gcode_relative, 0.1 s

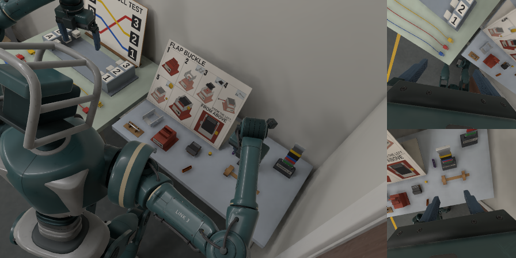R 253 -506 243, 25 -11 -96, -38 -93 0, 58. L 433 145 361, 0 0 -100, 0 -100 0, 110. Base. Camera -277 -399 1011, 60 9 -80, 28 -95 11

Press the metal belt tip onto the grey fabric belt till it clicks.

M2
